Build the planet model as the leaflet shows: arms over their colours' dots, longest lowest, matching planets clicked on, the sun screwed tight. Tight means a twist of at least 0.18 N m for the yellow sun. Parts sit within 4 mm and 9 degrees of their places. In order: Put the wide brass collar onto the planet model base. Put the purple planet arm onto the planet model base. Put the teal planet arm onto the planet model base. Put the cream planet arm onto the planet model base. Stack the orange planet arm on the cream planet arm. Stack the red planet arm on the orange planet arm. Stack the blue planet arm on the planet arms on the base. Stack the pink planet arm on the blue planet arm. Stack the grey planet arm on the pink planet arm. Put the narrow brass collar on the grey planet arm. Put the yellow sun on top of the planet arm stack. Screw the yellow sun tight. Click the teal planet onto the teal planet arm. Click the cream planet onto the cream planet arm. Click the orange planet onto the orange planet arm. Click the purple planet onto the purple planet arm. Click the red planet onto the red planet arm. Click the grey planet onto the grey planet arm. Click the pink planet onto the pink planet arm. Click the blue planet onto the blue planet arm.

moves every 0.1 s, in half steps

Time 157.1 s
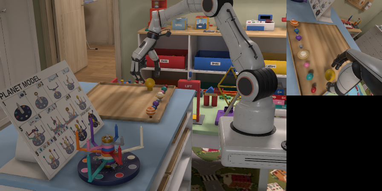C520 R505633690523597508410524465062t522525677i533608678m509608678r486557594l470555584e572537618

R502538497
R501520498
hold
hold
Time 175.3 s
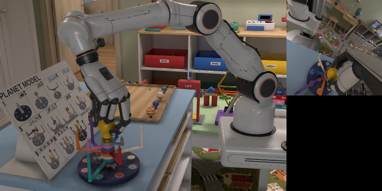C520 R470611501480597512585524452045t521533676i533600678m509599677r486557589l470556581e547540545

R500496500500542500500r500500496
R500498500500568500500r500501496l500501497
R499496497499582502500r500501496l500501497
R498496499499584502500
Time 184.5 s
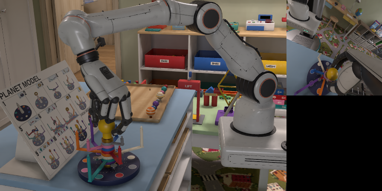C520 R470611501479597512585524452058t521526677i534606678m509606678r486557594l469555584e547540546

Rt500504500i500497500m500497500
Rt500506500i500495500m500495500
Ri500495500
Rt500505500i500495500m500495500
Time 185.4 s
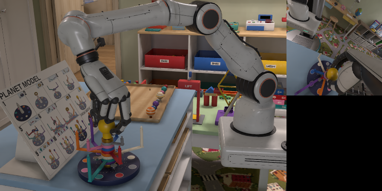C520 R470611501480597512585524452046t521533676i534600678m509601678r486557592l470556582e547540545

R502498501502536501500t501511498i499494499m500494498r499500496l501501496
R500498500502564501500i499493499r499500496l501501497
R498498499499580502500r500500496l501501497
R496498499499586502500r500501496l500501497
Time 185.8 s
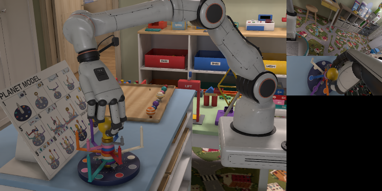C520 R470611501489597522551525418045t521533676i533600678m509600677r486557586l470557577e550536549

R497496501498586503500
R496496502498586503500r500501496l500501497
R496496502499588504500
R496496502499582504500t500511498r500501497l500501497
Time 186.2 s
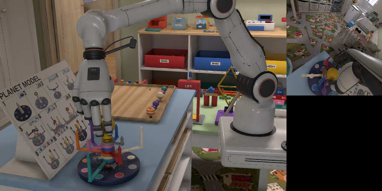C520 R470611501505597525490526404045t522533677i534599678m509600677r486559582l470558574e559529553

R495496504499580504500
R497496505499578504500r499502498l500501499
R497496505499574504500
R497496505501570503500
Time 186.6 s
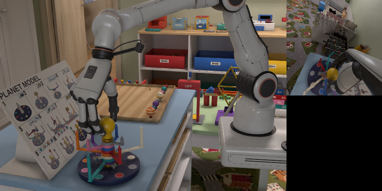C520 R469611501517597518438525425045t522533677i534599678m509599677r486560580l469560572e568524556

R497496505502570504500
R498496506503570502500
R498496506503568502500
R498498506502570501500
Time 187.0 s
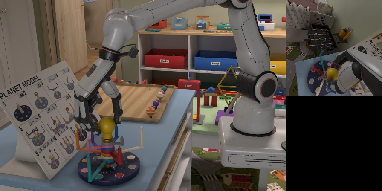C520 R469611501523597509411525462045t522533677i534599678m509599677r486560580l469560572e573522556

R500498507502572501500
R500498507503574499500
R501498506504576501500
R503498507504584501500
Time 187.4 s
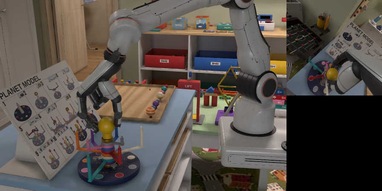C520 R469611501523597493406524524045t521532677i534599678m509599677r486560580l469560572e575522554

R503498507504592498500
R504498508502600497500
R504498508504604498500
R505498506504608498500i500496499m500497500r500501499
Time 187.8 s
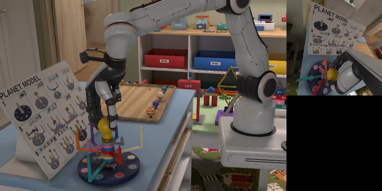C520 R469611501511597479450524583045t520532677i533598678m509599677r486560580l469560572e569526548

R507498505502608497500
R508498503501606496500
R509500501501608496500
R509500501501608496500
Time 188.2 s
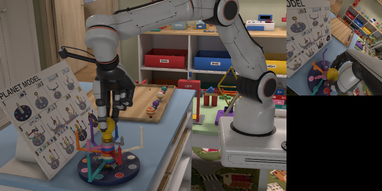C520 R470611501491597477528524593045t519532677i534598678m509599678r486561579l469560572e559533541

R507500500499608494500
R507500497498608496500t503513498
R505498496499606497500
R505498496498600496500
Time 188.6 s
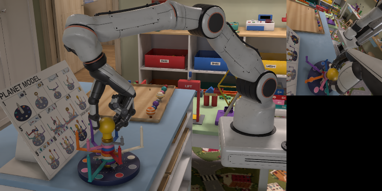C520 R470611501478597489583524551045t519533677i534599678m509600678r486561579l469560572e548542538

R504498498497590498500t505512498i499495499m499495498
R504498498496582499500
R502498497496568499500
R503498499496548499500
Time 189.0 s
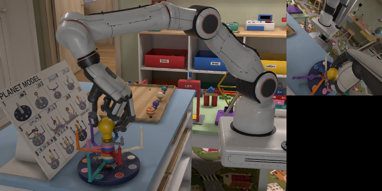C520 R470611501476597504597524493045t520533677i534599678m508600678r486561579l469560572e545543541

R502498501496520499500
R502498501497504501500
hold
Rt503510498
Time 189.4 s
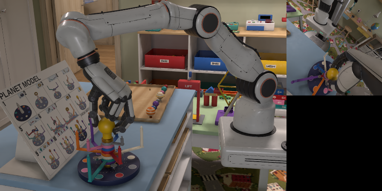C520 R470611501476597505596524484045t521533677i534600678m508600678r486561579l469560572e545543542

Rt501505499i500497499m500498499
Rt499500500i500501500m500501500
Rt500499500
R503498502t500498500i500501500m500501500
Rt500498500i500502500m500502500
Rt500497500i500503500m500503500
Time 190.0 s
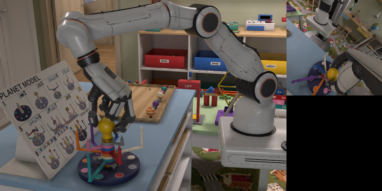C520 R470611501476597505596524484049t520531677i534602678m508602678r486561579l469560572e545543543

Rt501495500i500504500m500505500r500499502l500500503
Rt501496500m501503500r500497509l501497507
Rr500498506l502495506
Rl501498506
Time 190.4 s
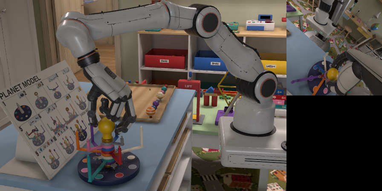C520 R470611501476597504596524484058t521527677i534605678m509606678r486558585l469557577e545543543

R503498502500480500500r500498505l500501504
R502498504500448500500l500501504
R501498506500426500500r500498504
R501498506500414500500r500500503
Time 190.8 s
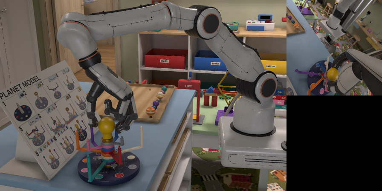C520 R470611501476597496596524517058t521527677i534606678m509606678r486556591l469557583e546543540

R501498506500406500500r500501502l501499501
R500498507502400501500r500501502
R500500507502396501500
R498498506503392499500l500500501
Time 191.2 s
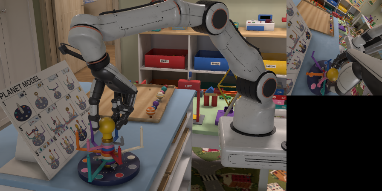C520 R470611501483597481566525571058t521527677i534606678m509606678r486557594l470556584e552539539

R497496505502390501500
R496496502502392501500
R497496501501392503500
R496496499501390503500
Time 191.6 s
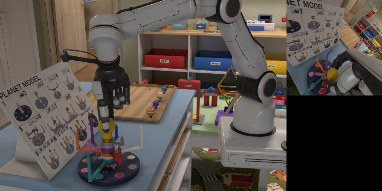C520 R469612502506597476482525595058t521527677i534606678m509606678r486557594l470556585e562530543

R496496499501390503500
R497496498499392504500
R498496496498396503500
R499494497498402503500
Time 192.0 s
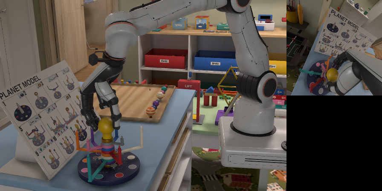C520 R469611501521597486423525559058t521527677i534606678m509606678r486557594l470556585e571524550

R499496497498406503500
R499494497495416504500
R502496497496424502500
R501496498496428502500
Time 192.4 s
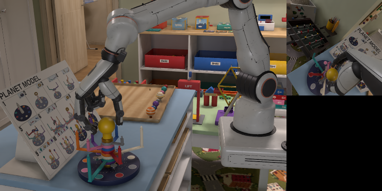C520 R469611501525597504404526490058t521527677i534606678m509606678r486557594l470556585e574522555

R504498498496430502500
R503498499496430502500
R504498498497432501500
R504498498497428501500
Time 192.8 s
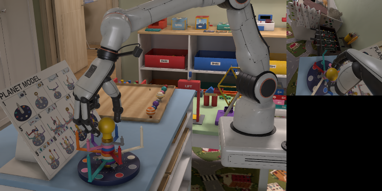C520 R469611501519597516423525441058t521527677i534606678m509606678r486557594l470556585e571523556

R504496498496428499500
R504498501497430498500
R504498501498426499500
R507498500498422499500
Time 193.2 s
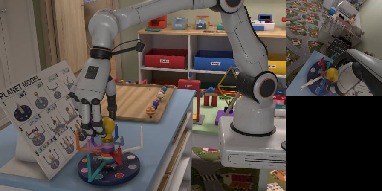C520 R469611501510597523459525412058t521527677i534606678m509606678r486557594l470556585e565526555

R507498500497422498500
R506500502498418499500
R508500503499414497500
R509500501499412497500
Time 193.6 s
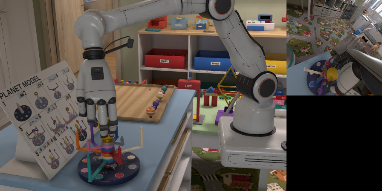C520 R469611501492597524527525407058t521527677i534606678m509606678r486557594l470556585e556531552

R506500502499416497500
R507498505501418498500
R507500505502426497500
R505500503502438497500
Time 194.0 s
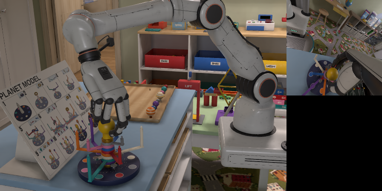C520 R470611501480597514576525440058t521527677i534606678m509606678r486557594l470556585e549538547

R503500502502466497500
hold
hold
hold
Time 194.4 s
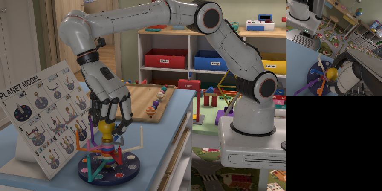C520 R470611501479597512585524452058t521527677i534606678m509606678r486557594l470556585e547540546

Rt500503500i500497500m500497500
R502498501t500505500i500495500m500495500
Rt500505500i500495500
Rt500505500i500495500m500495500
